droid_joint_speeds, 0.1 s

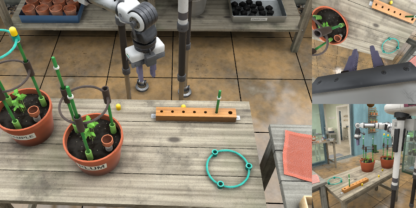R joints 37 105 -86 98 105 -92 23, 738 124 428, 0 0 -100, -63 78 0, 32. Torso joints 674. Base. Camera 1510 331 1218, -63 -15 -76, -20 98 -3

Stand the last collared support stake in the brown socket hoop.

[-0.22, -0.09, -0.17, 0.39, -0.13, 0.24, 0.55, 0.71, 0.006, 0.000, 0.000, 0.00]
